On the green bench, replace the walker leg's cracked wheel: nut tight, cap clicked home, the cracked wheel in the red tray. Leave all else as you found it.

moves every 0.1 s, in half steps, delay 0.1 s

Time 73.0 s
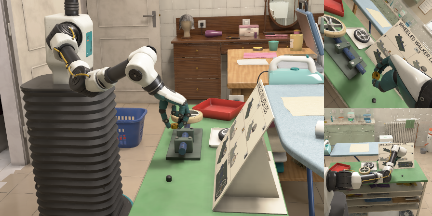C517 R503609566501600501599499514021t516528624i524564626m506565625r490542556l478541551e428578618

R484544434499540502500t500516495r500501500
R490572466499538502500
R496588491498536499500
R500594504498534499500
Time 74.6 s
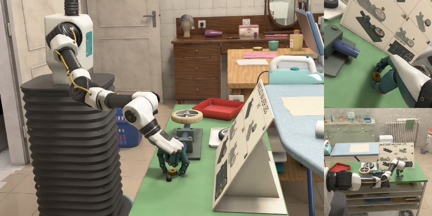C517 R501642556500600500595500468042t515518624i524575625m507575625r490543559l479540554e425591624

Rt500500501r500499504l500500502
Ri500502500r500500503l500500502
Rt500503500r500500502
Rt500508499i500498500m500498500r500499503l501500503
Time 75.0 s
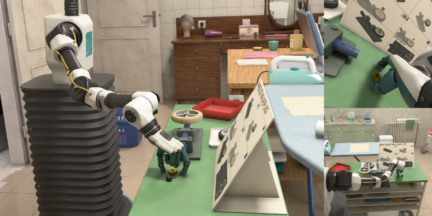C517 R501642556500600500595500468047t515516625i523580625m507576625r490542563l478539557e425591624

Rt501514498i500494500m500494499r500499500l501500500
R498492503t501518496i500491499m499492498r500500497l501501498
R498470503i500491499m499493498r500500497
R496444502500498500500t499483501i501506500m500510501r500500502l500500502
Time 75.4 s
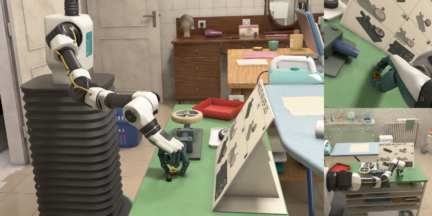C517 R501641556500600500595500468024t516532622i523572624m506570624r490541562l479540556e425590623

R496414502501492498500t499464502i501522501m501527501r500500502l500499503
R497396505501486498500t500454499i500533500m501539500r500500502
R499386513500480500500t500471498i500525499m500526500r500500502l500500501
R503396530500478500500t500488498m500511499l500500501
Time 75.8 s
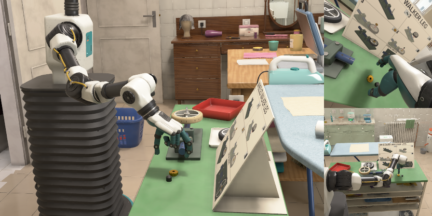C517 R501621557500600500597500477096t515488623i524604625m507606625r490541565l479539559e423585619

R509422562500476500500
R514454588500476500500t500501501m500499500
R517478606502478501500
R520492610502482501500
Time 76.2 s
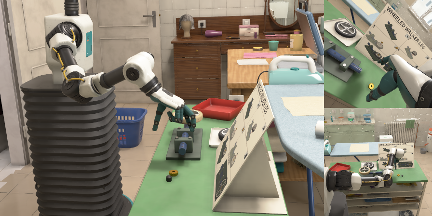C517 R504610573500600499600500494096t515487623i524604625m507606625r490541566l478539560e419587618

R520498613502482501500
R520498613503480499500
R520498610501480498500
R520498610500480500500
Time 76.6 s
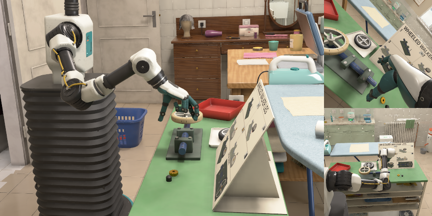C517 R508610594500600500600500506096t515487623i524604625m507606625r490541566l478539560e418592621

R520498613502480501500
R521496611502482501500
R521496611500482500500
R520496610500480500500
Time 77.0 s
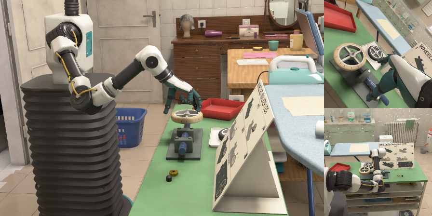C517 R514610620500600499598500522096t515487623i524604625m507606625r490541566l478539560e426603634

R518496609500480500500
R518496602500482500500
R513496578500486500500
R508496552502490501500
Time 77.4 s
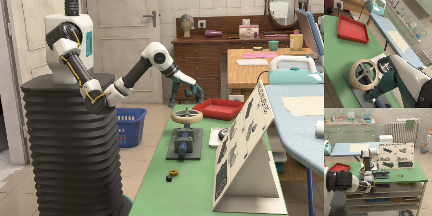C517 R517610641500600499594500534096t515487623i524604625m507606625r490541566l478539560e435609649

R503496525
hold
hold
hold
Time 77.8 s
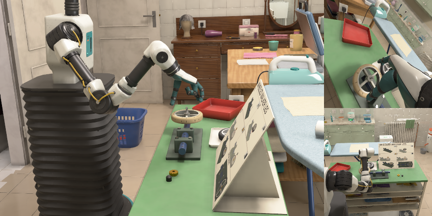C517 R518610644500600500593500536096t515487623i524604625m507606625r490541566l478539560e437609652

Rt500497499i499506497m500502499r500499501
Rt499489494i499515492m499509495r499501515l501499507
Rt499482489i498520488m498515490r496528543l499508532
Rt502481485i498518487m498516489r495569543l494545544
Rt502487489i499515487m498516488r498579522l489581519
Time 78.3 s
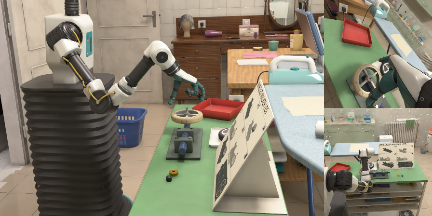C517 R518610644500600500593500536096t514473615i522618618m505618618r488552600l479540582e437609652

Rt500493493m499510492r501556498l492572494
Rr502528490l497541478
Rr501513493l501512489
R499502502t500503503i500499501m500499501r500504499l501503497
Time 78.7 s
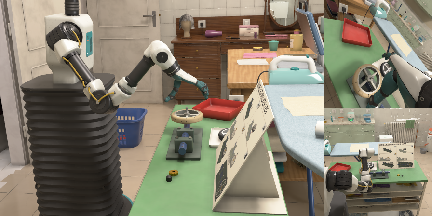C517 R518610644500600500593500536096t515463606i521630607m504630608r487626607l469622587e437609652

R499520502t500506504i499495503m500498501
R498540503t500503503i500496503m500497503
R498554503498500499500t500506504i500495503m500497501r500499501
R499558502t500499500i500501499m500501500
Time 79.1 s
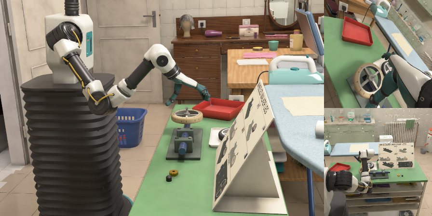C517 R518616644500600500593500536096t515468610i521626610m504628610r487628607l470623586e433612653

R497550501t500506504i500497502m500498501
R497534501t500498499i500501500m500501500
R499516502t500505503i500497502m500498501
Rt500496498i500502499m500500501
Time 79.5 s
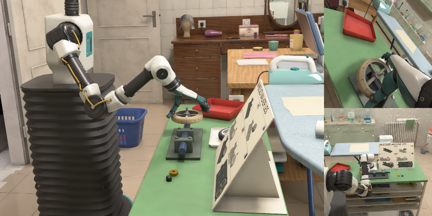C517 R518626644500600500593500536096t515470612i521624611m504627611r487627608l470623586e430615655

Rt500497498
Ri500497503m500496504r500495504l501495505
Rm500495504
Ri500495504m500495504r500495504l501496504
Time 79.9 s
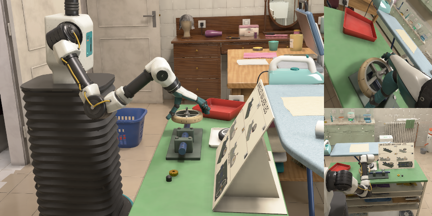C517 R518627644500600500593500536096t515468610i521623613m504625613r487625610l471620589e430615655

Ri500495504m500495504r500495504l501497503
Ri500495504m500495504r500495504
Ri500494504m500494504r500495504l501497503
Rm500494504r500494504l500496503
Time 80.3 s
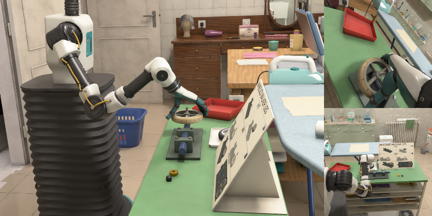C517 R518626644500600500593500536096t515468610i521618617m504619618r488619614l472616593e430615655

Ri500499500m500494503r500494504l500496504
Rm500495503r500494503l500495504
Ri500497501m500499500r500495502l500494505
Rt500506504i500493503m500497500
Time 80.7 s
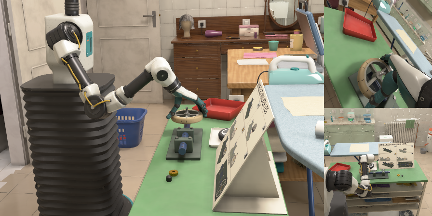C517 R518626644500600500593500536096t515467610i521616618m504614622r488611619l472610598e430615655

Rt500514509i500488505m500494501
Rt501523512i499484506m500491502
Rt501521509i499484506m500490502
Rt500520507i499478507m500485504r500495502l500496502
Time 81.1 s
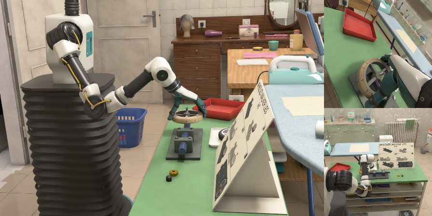C517 R518626644500600500593500536096t515476617i521613620m504612622r488609620l472606601e430615655

Rt500523506i499477507m501484504l500496503
R496500502t499522506i499476507r500497501
Rr500494502
Rt498520505i499475507r500496501
R496498502
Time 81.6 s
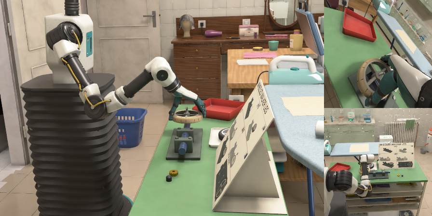C517 R518626644501600500593500536096t516479618i521614620m503612623r487607621l472602603e430615655

R499484502t497519505m501483503
R501466503
R501440503t496518504i499473507
R498428503t495518504m502483502
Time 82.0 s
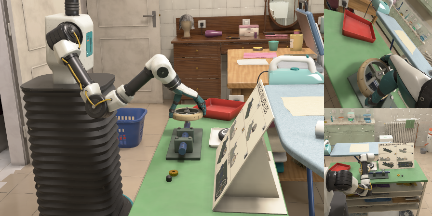C517 R519620644500600500593500536096t517479619i521614620m503612624r487607621l472602603e433613654

R498434503
R499448502t494517504i499475507r501495501
R499468502
Rt494516504i499474508
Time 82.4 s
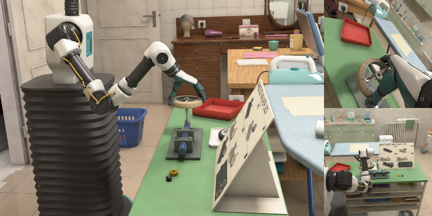C517 R518610644500600499593500536096t516479619i522614620m504612623r488607621l472602603e437609652

Rt495515504i499473508
hold
B500501502
Rt496515504i498472507r500491502 B501505512
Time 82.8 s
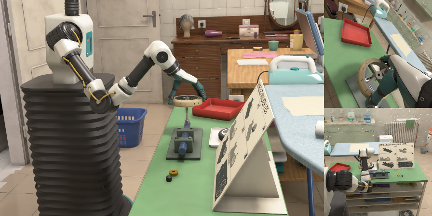C517 R518610644500600500593500536096t515478618i522614620m504611624r488607621l472602603e437609652

B502512530
R500496507500500500500 B503519546
Ri498475506 B503523553
B503523552
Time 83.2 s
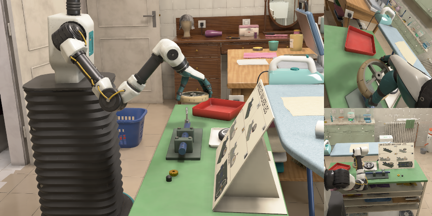C517 R531610667500600500588500547096t515477618i522613621m504611624r488606621l472602603e449609666

B503519542
Rt497516504i498474506 B502511526
hold
hold
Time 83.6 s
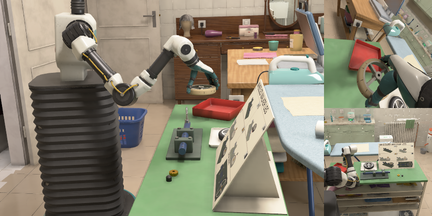C517 R537610685500600499584500554096t515477618i522613621m504611624r488606621l472602603e455609675

hold
hold
hold
R500494507r501491502
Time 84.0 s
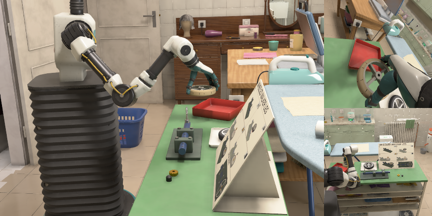C517 R537610684500600500584500554096t516477618i521612621m504611624r488606621l472602603e455609675

hold
hold
hold
R509504517
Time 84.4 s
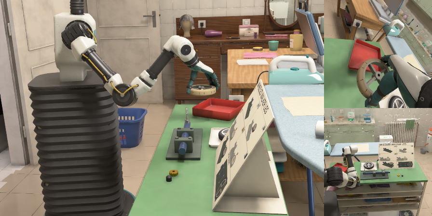C517 R537610684500600500584500554096t516477618i521612621m504611624r488605621l472602603e456609675

R521514534
R538524553500502500500
R548532567
R555536575500502500500
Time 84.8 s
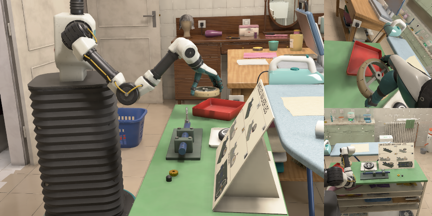C517 R545616694500600500585500553096t516477618i521612621m504611624r488605621l472602603e460610689

R555538575498502499500
R554536573498502499500
R548534567499502497500
R535528550499502497500
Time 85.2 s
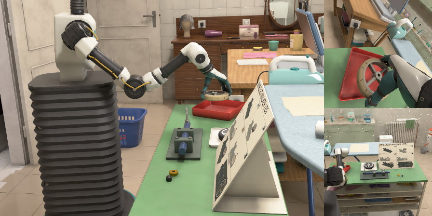C517 R557624709499600500585500552096t516477618i521612621m504611624r488605621l472602603e465606704

R522520532
R511510516
hold
hold
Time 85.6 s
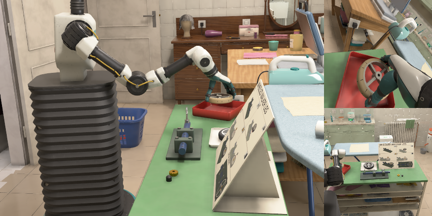C517 R560628713500600500585500552096t516477618i521612621m504611624r488605621l472602603e466604707

hold
R498516496500502500500
R500538493
R499550495
R498544499
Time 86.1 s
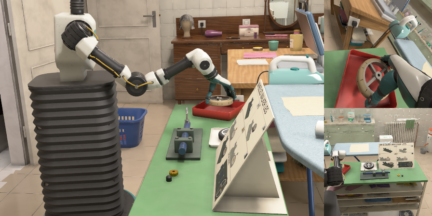C517 R560634712500600500586500551096t516477618i521612621m504611624r488605621l472602603e465606706

R497536501
R497524501t496515505i499480506m502488502r501493502
R496512502t498504502i499494503m501496501r500498501
Rt500499499i500501499m500501499r500501500l500501499
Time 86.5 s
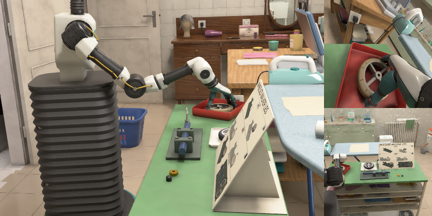C517 R560641712500600500586500551096t516476618i522613620m504611624r488606622l472602603e463607706

Rt499498498i500502498m500503498r500503499l500503498
Rt499496497i500503497m500505497r500505498l500506496
Rt502491492i500510491m500513489r500520487l499514489
Rt498493492m500511491r500516489l499513490
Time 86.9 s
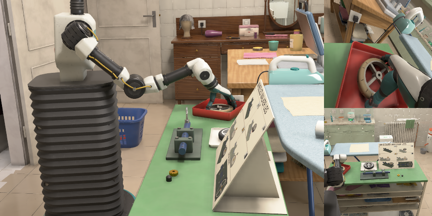C517 R560642712500600500586500551096t516472615i522617617m504616621r488611620l472607600e463607706

Rt499498497i499505496m500506494r500510492l499510491
Rt499501501m500501499
Ri500499502
Rm500500501
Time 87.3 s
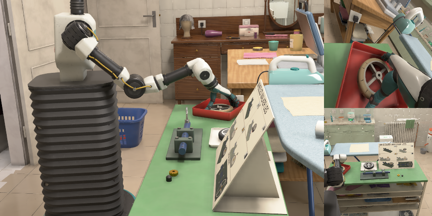C517 R560642712500600500586500551096t515469612i521624612m504624613r488625610l471617592e463607706

Rt500501501l500503497
hold
R499492502
R499474502
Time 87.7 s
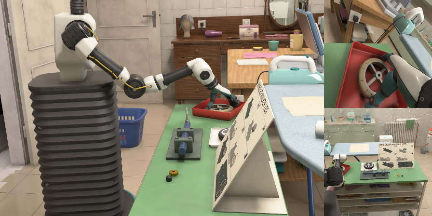C517 R560641712500600500586500551096t515470613i521623613m504624614r488625610l471620590e463607706

R498452499
R498432492500504500500
R497428477500508500500t500497497i500503497m500502497r500502498l499502497
R499448443500514500500
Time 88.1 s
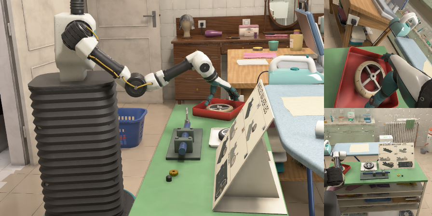C517 R560631710500600500587500550096t515470613i521623613m504624614r488625610l471620590e465606706

R500476411500520500500m500502498
R501492393500524500500
R501496393500524500500
R500496395500524500500
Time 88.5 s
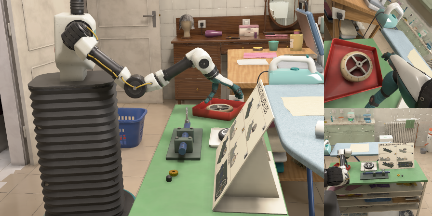C517 R561627688500600500594500534096t515467610i521626610m504627611r488627608l471620590e465605692

R499496397500524500500
R500496395500524500500
R500496395500524500500
R500496395498524499500
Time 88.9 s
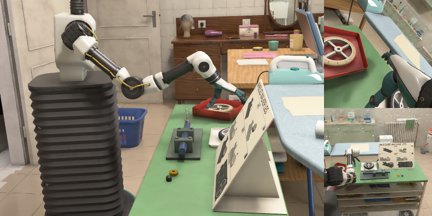C517 R561627668500600501598500519096t515467610i521626610m504627611r488627608l471620590e465603682

R499496394498524499500
R500496395500524500500
R499496397500524500500
R501498398498524499500
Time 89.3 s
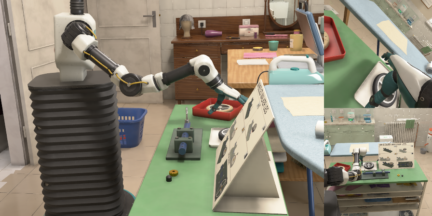C517 R562627642499600501600501499096t515467610i521626610m504627611r488627608l471620590e465596668

R500500407498522499500
R499504429498518499500
R496508456498514499500
R497506482
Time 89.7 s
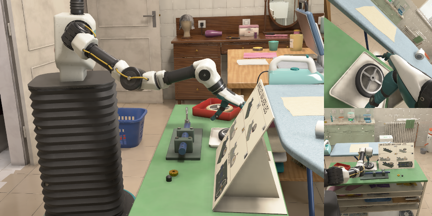C517 R562629626500600501599500485096t515467610i521626610m504627611r488627608l471620590e467590664

R498500496
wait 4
R498494503
hold
hold
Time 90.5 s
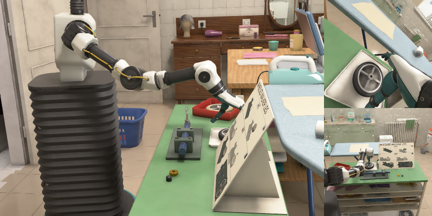C517 R562629625500600500599500484096t515467610i521626610m504627611r488627608l471620590e467589664

hold
R497512505
R499528506
R499542506
R500542504
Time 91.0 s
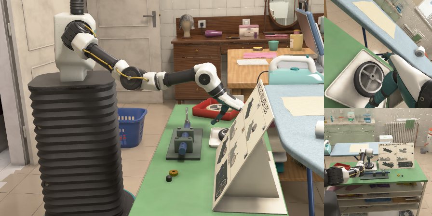C517 R562634626500600500599500484096t515467610i521626610m504627611r488627608l471620590e467590665

R497538505
R498526503
R496512502
hold
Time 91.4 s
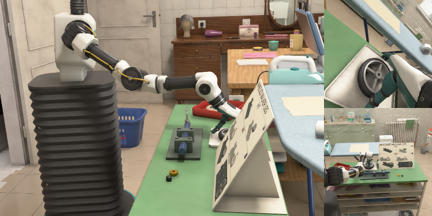C517 R563642626500600500599500484096t515467610i521626610m504627611r488627608l471620590e468590666

R496496502
Rt500503503i500495504m500495504r500496504l501494505
Rt500506504
Ri500495504m500495504r500495504l501494505
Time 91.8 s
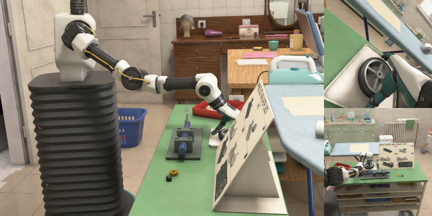C517 R562642626500600500599500484096t515468611i521624612m504624613r488625610l472615594e468590666

Ri500496504m500495504r500494504l500493505
Rt500497498i500496503r500494504l499490507
Ri500494504m500495504r500495504
Rm500495503r500495503l499496503
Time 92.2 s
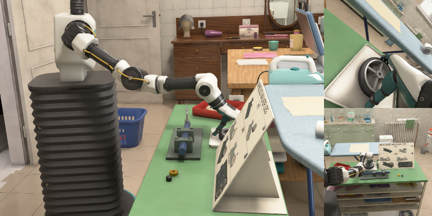C517 R563642626500600500599500484096t515470612i521619616m504618618r488618615l472602603e468590666

Ri500499500m500495503r500495503l500496502
Rm500495503r500495503l500496502
Rm500495503r500496503l500499500
Ri500501500m500495503r500495503
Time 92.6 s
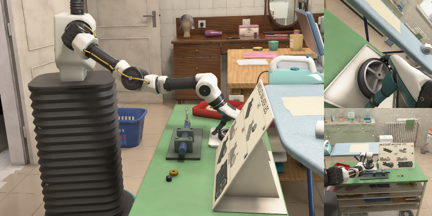C517 R563642626500600500599500484096t515468611i521617617m504613622r488612619l472597606e468590666

Rt500505503i500498501m500499500r500499500l500511494
Rt500515508i499492503m500496500
Rt500524511i499487504m500493500
Rt500523509i499488504m500490501
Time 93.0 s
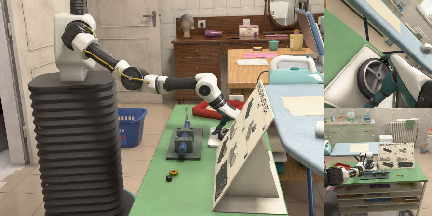C517 R562642626500600500599500484096t516474616i521614618m504612622r488610620l472606601e468590666

Rt499520507i500482507m501483504r500497502l500497502
Rt498520506i500481507m501481504r500495502
hold
Ri499481506r500496501l500498501
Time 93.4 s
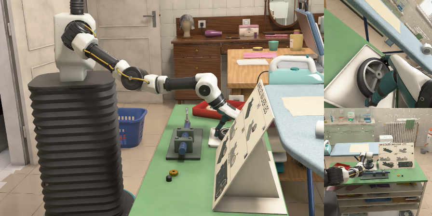C517 R563642626500600500599500484096t516477618i522613619m504611624r488608621l472604602e468590666

R495494504
R495482504t497521506
R496462502t496520505i499480506l500502499
R497434501
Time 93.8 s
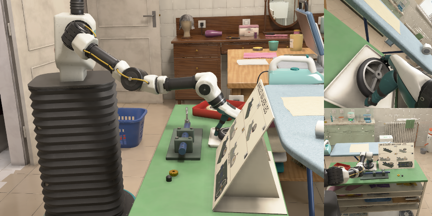C517 R562639626500600500599500484096t517478619i522614619m503611624r487608621l472603603e467591666

R496412502t495518504i499479506
R495398509l500499501
R489396519
R480406541
